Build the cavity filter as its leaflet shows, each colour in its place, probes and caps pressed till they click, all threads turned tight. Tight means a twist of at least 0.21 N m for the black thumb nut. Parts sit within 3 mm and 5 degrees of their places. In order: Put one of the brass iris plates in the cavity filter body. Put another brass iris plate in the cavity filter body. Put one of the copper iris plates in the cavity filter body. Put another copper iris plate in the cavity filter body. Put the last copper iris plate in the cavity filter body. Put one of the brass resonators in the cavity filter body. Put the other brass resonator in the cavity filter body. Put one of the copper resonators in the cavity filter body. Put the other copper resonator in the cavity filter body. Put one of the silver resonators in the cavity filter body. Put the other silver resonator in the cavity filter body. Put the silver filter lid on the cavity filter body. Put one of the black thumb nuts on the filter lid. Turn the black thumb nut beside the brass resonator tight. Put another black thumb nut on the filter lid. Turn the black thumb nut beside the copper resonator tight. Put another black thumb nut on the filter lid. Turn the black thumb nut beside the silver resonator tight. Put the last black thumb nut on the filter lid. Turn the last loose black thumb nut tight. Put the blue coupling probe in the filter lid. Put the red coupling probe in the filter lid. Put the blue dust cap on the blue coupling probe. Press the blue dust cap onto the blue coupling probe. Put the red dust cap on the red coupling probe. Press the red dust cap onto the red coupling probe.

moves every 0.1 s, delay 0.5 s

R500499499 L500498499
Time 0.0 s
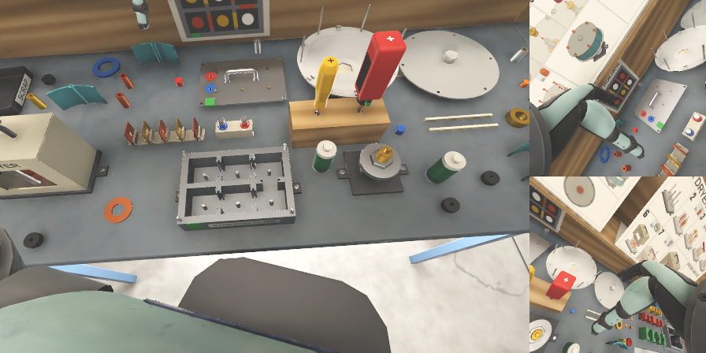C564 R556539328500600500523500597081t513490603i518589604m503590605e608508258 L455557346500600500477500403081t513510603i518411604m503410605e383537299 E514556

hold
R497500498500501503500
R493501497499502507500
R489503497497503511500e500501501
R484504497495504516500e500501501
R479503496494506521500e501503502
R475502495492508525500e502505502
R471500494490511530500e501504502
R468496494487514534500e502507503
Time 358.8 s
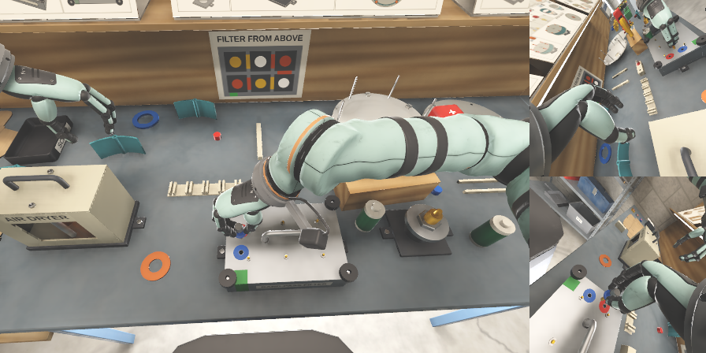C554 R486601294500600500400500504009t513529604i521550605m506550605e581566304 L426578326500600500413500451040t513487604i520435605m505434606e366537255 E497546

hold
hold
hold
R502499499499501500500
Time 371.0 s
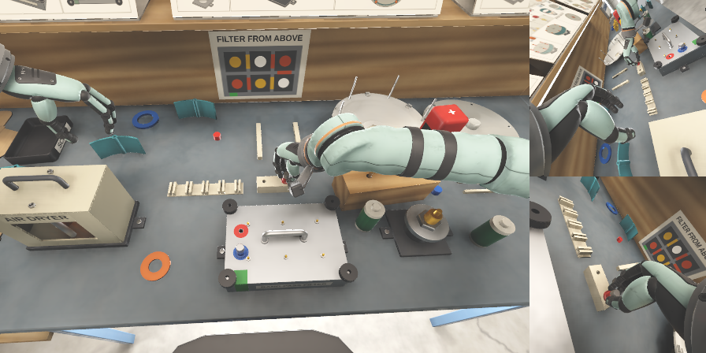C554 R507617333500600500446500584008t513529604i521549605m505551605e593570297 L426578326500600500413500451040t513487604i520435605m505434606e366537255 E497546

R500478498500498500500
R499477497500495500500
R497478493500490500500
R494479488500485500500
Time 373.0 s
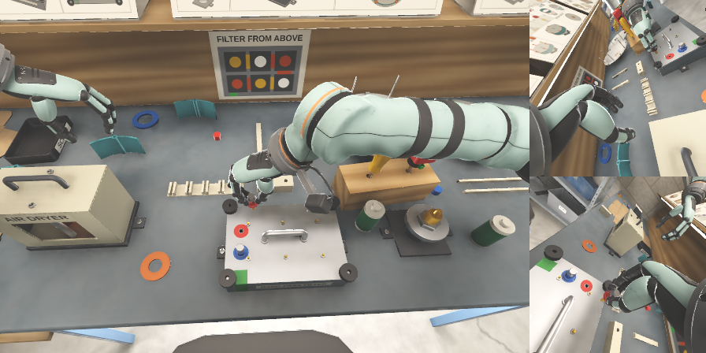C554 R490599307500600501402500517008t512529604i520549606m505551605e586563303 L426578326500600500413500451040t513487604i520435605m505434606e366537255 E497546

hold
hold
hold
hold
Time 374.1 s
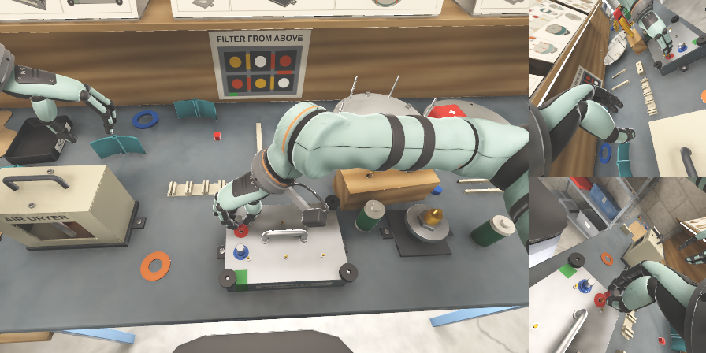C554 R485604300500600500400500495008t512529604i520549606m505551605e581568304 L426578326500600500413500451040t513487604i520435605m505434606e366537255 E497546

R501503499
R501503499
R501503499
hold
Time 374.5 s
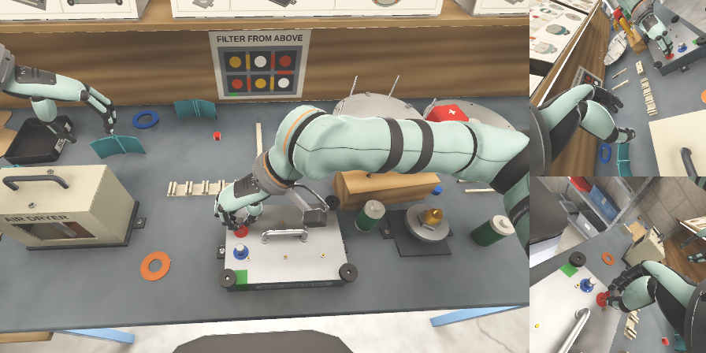C554 R485605300499600498400499495008t512529604i520549606m505551605e582569303 L426578326500600500413500451040t513487604i520435605m505434606e366537255 E497546

hold
hold
hold
R502501499
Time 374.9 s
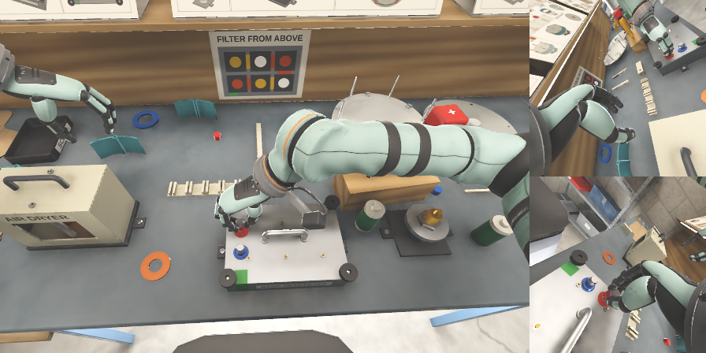C554 R485607301499600498400498495008t512529604i520548606m505551605e582570303 L426578326500600500413500451040t513487604i520435605m505434606e366538255 E497546

R502503499
R501504499
R501505499
R501506499t503512496i498492497m500493497
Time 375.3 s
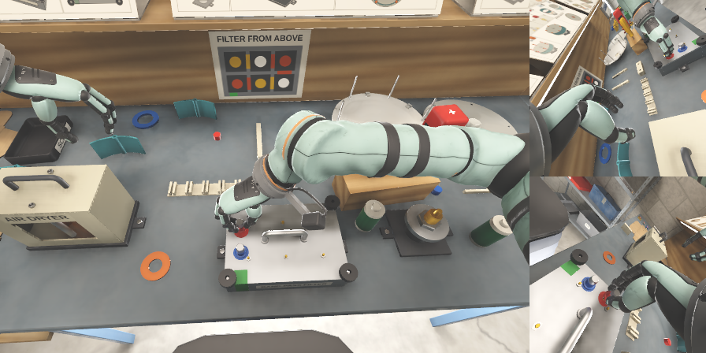C554 R485607300499600498400498495008t512529604i520548606m505551605e582571303 L426578327500600500413500451040t513487604i520435605m505434606e366538255 E497546

R502506500
R502507500
R501509500500500500500
R502509500
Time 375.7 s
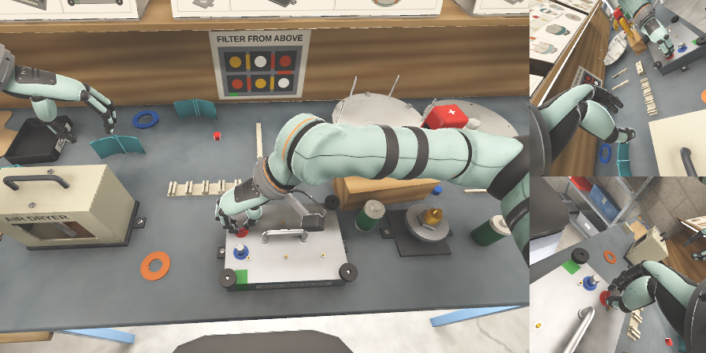C554 R485608301498600498400498495008t512529604i520548606m505551605e582571303 L426578327500600500413500451040t513487604i520435605m505434606e366538255 E497546

R502508500
R502507499
Rt501514496i499494498m500495499
R502506500
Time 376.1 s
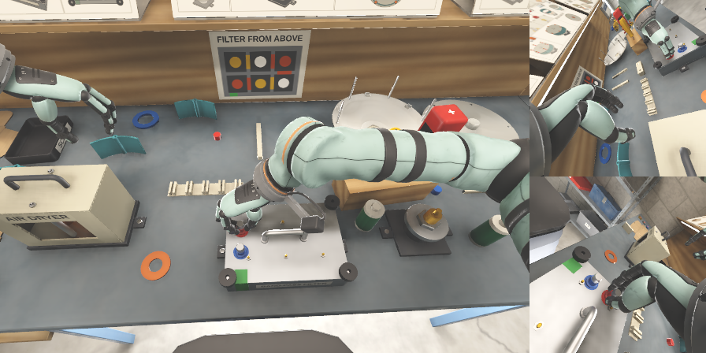C554 R485610301498600498400498495008t513528604i520548605m505550604e582573303 L426578327500600500413500451040t513487604i520435605m505434606e366538256 E497546

hold
hold
R502502500
R502498499
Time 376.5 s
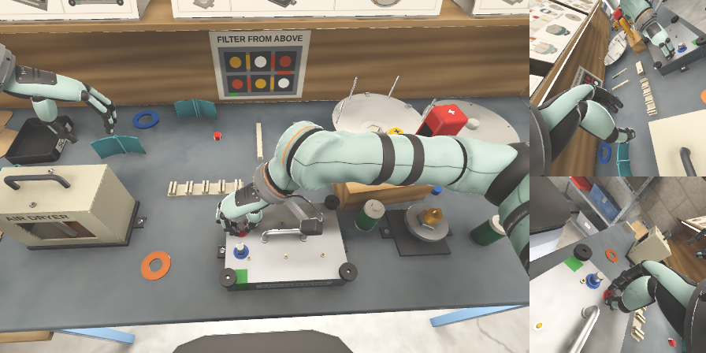C554 R485611301498600498400498495008t513528605i520547605m505550604e582574302 L426578327500600500413500451040t513487604i520435605m505434606e366538256 E497546

R502496499
R501495499
R501495499
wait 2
R501496499t500512496i498492497m500493497
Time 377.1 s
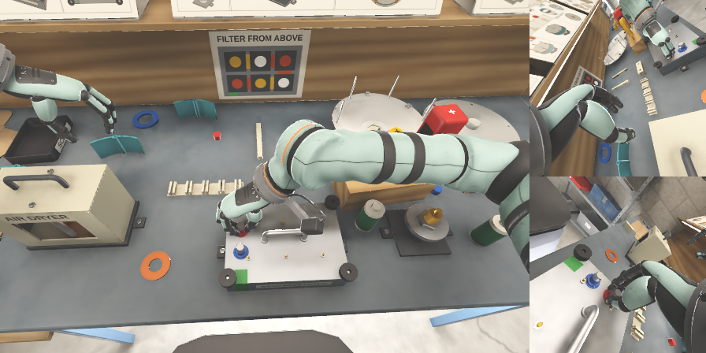C554 R485611300498600498400498495008t513529605i521548606m505550605e582573302 L426578327500600500413500451040t513487604i520435605m505434606e366538255 E497546

hold
hold
R501498499
hold
R501498499
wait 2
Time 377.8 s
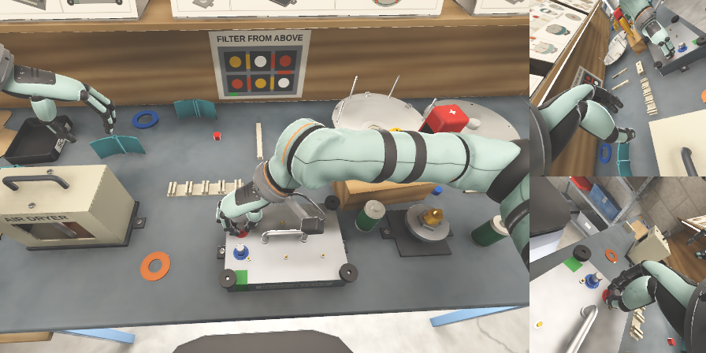C554 R485610300498600498400498495008t513529605i521548606m505551605e582573302 L426578326500600500413500451040t513487604i520435605m505434606e366537255 E497546

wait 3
R501499499
Rt501512496i498493497m499492496
R501498499
hold
Rt501510497i499495498m500494497
R501497499t500504499i500498499m500498499
R501495499t500499500i500501500m500501500
Rt500499500i500501500m500501500
Rt500498500i500502500m500502500
Rt500498500i500502500m500502500
Rt500495500i500506500m500505500
Ri499506500m501506500
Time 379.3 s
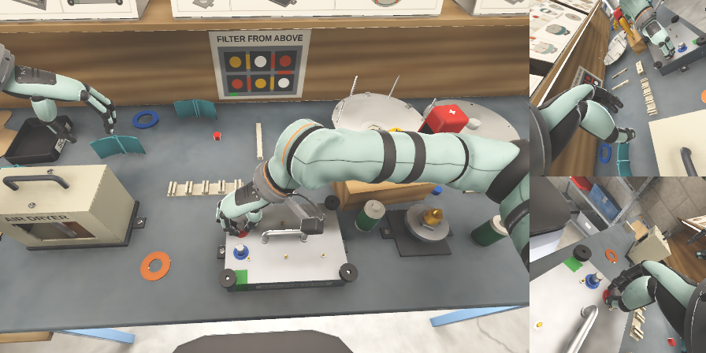C554 R485610300499600498400498495008t513528605i521548605m505550605e582573302 L426578326500600500413500451040t513487604i520435605m505434606e366537255 E497546

Rm501503500
Rt500499499
hold
R501498499
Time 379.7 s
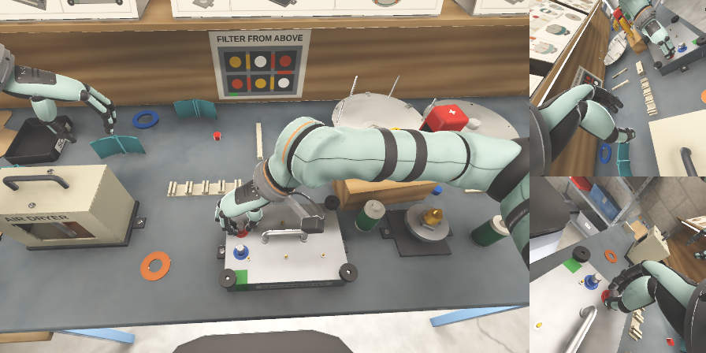C554 R485610300498600498400498495013t513526605i521551605m504553605e582572302 L426578326500600500413500451040t513487604i520435605m505434606e366537255 E497546

R501497499
R501492499
R501488499
R501488499
R501491499
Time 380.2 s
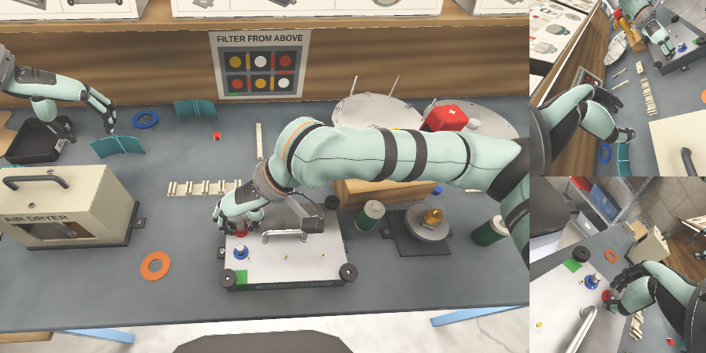C554 R485610300498600498400498495022t513522604i520556605m505557605e582572302 L426578326500600500413500451040t513487604i520435605m505434606e366537255 E497546

R501494499
hold
hold
hold
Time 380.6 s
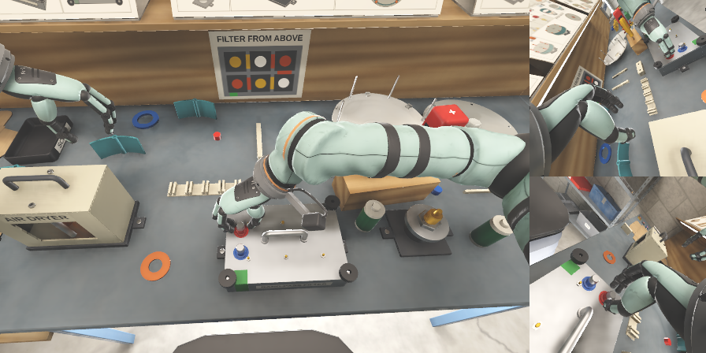C554 R485607300498600498400498495022t513522604i520556605m505557605e582570303 L426578326500600500413500451040t513487604i520435605m505434606e366537255 E497546

R510490503500500503500t500495500i500505500m500505500
R520479508500500505500t500494500i500506500
R530473511500501505500i500505500
R537470510499502504500m500502500
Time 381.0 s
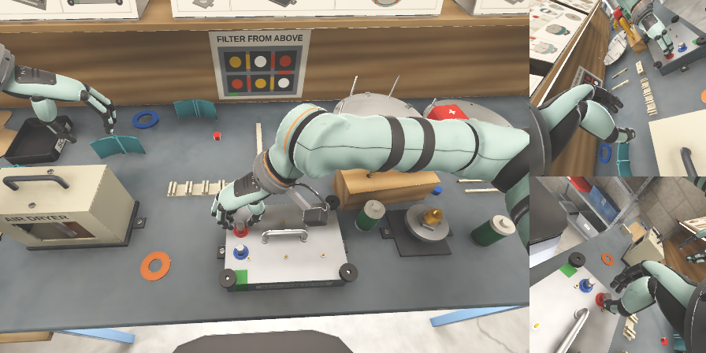C554 R485605301498600498400498495022t513522604i520556605m505557605e582568303 L426578326500600500413500451040t513487604i520435605m505434606e366537255 E497546

R542470508499502502500
R545472505500502499500
R546475502500503496500
R547478500500503493500
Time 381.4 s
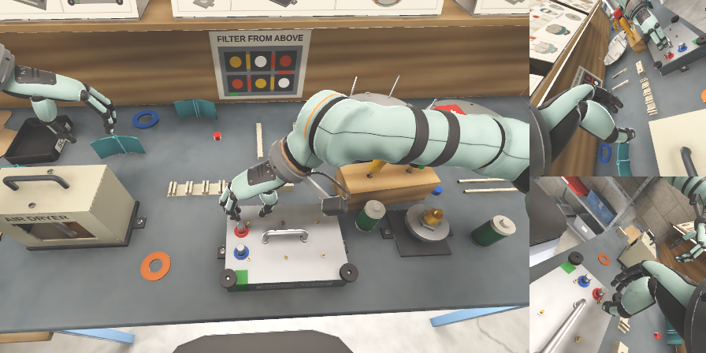C554 R491599303494600498400494495030t513518604i520561605m505561605e587567301 L426578326500600500413500451040t513487604i520435605m505434606e366537255 E497546

R548480499500504491500
R549482498499505490500
R550485497499505488500
R550488497499506486500
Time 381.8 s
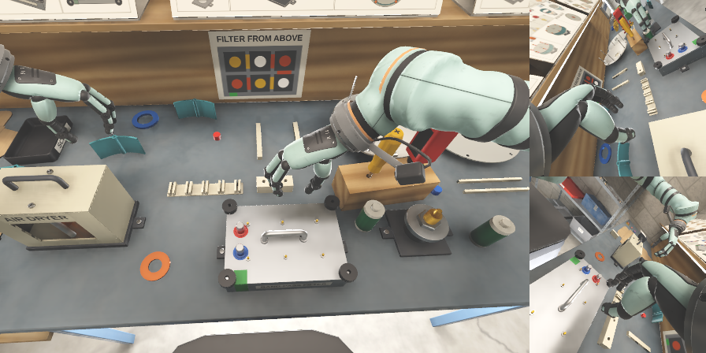C554 R510587307492600498400492499033t513517604i520562605m506562605e604557292 L426578326500600500413500451040t513487604i520435605m505434606e366537255 E497546

R550490497498507485500
R551492498497508484500
R550495499497508484500
R548497500497509484500
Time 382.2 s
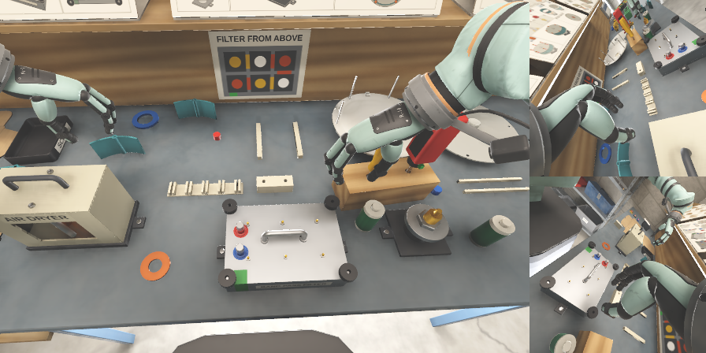C554 R531579306505600498400505506033t513516604i520562605m506562605e616545278 L426578326500600500413500451040t513487604i520435605m505434606e366538255 E497546

R547500501496510484500
R545503502496511485500
R543506505496512486500
R542508507496513488500
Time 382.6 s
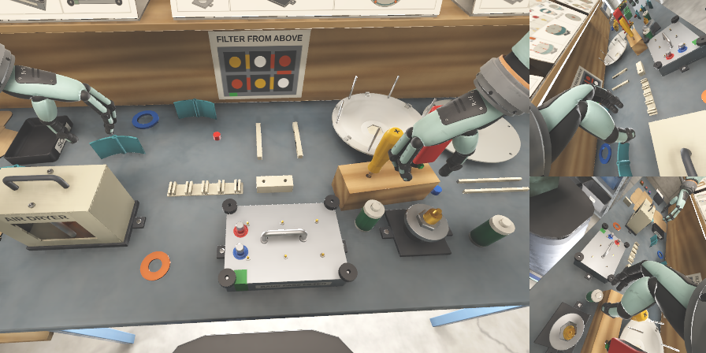C554 R554575306526596494405527516033t513516604i520562605m506562605e622535264 L426578327500600500413500451040t513487604i520435605m505434606e366538255 E497546

R540512509496514490500
R537515512496515491500
R531519514498517494500
R526522516500517498500
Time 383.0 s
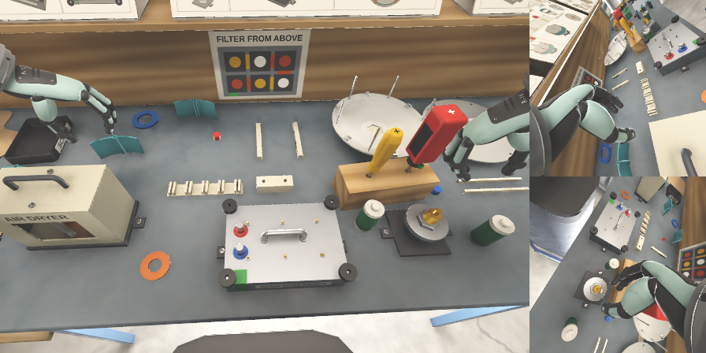C554 R575576306544588483417548528033t513516604i520562605m506562605e624531256 L426578327500600500413500451040t513487604i520435605m505434606e366538255 E497546

R520523516502517501500
R513525516505516503500
R508525515507515505500
R504524513509514506500
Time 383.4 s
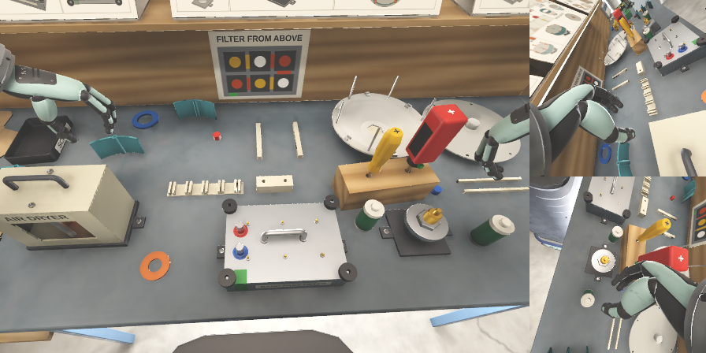C554 R592581311550580467431560541033t513516604i520562605m506562605e624532255 L426578327500600500413500451040t513487604i520435605m505434606e366538255 E497546

R500523512510513507500
R498522511511512508500
R497522510512512507500
R495522509513511507500
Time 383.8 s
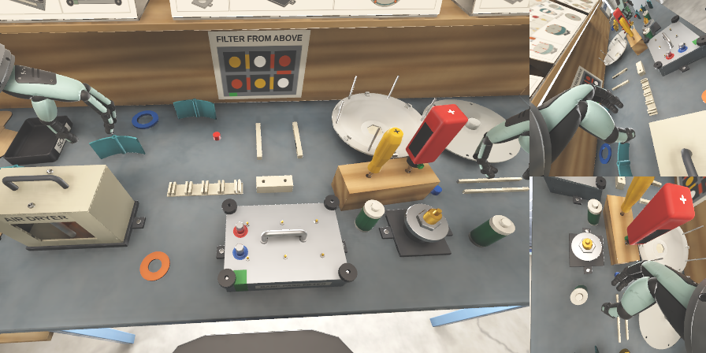C554 R599592318538583459442556560033t513516604i520562605m506562605e625535256 L426578327500600500413500451040t513487604i520435605m505434606e366538255 E497546

R493521508514510507500
R493520507515510506500
R492520506515510506500
R491519505514508506500
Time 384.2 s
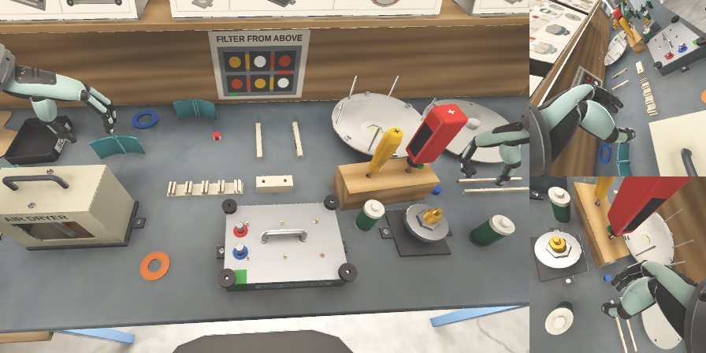C554 R598603324520592466451540578033t513516604i520562605m506562605e625537254 L426578327500600500413500451040t513487604i520435605m505434606e366538255 E497546

R492516504512506505500
R494511502509505504500
R496505500505503502500
hold
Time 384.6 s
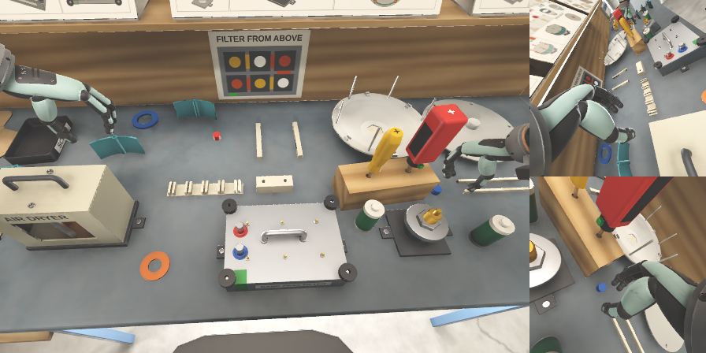C554 R595613328507598484461518591033t513516604i520562605m506562605e626537251 L426578327500600500413500451040t513487604i520435605m505434606e366538255 E497546

hold
hold
hold
hold
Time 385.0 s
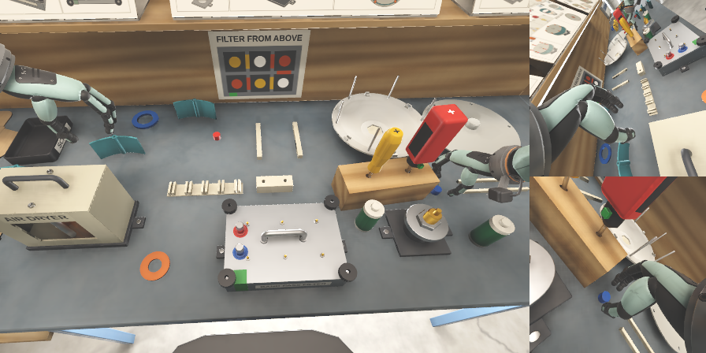C554 R592619331500600499469501595033t513516604i520562605m506562605e627539250 L426578327500600500413500451040t513487604i520435605m505434606e366538255 E497546

R499499499
hold
hold
hold
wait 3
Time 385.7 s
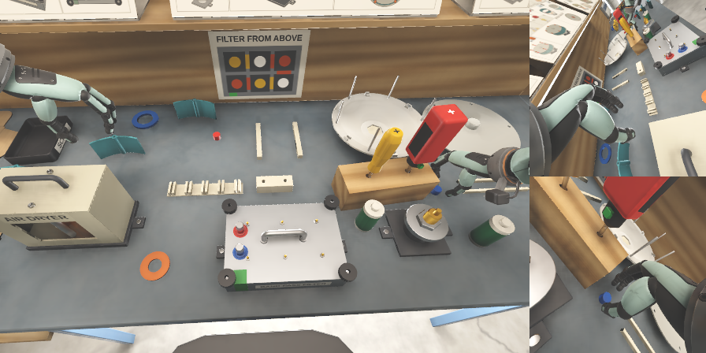C554 R592619331500600500470500595033t513516604i520562605m506562605e627540250 L426578327500600500413500451040t513487604i520435605m505434606e366538255 E497546

R499504499
R499510499
R500510499
R501507499
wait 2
Rt500503500i500497500m500497500
R499499499t500505500i500495500m500495500
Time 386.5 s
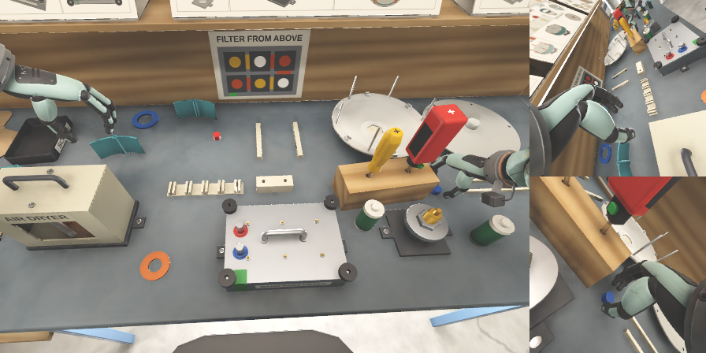C554 R592622331500600500469500595033t513516604i520562605m506562605e627541251 L426578327500600500413500451040t513487604i520435605m505434606e366538255 E497546

Ri500494500
Rt500504500i500494500m500495500
Rt500503500i500494500m500495500
Rt500503500i500494500m500495500
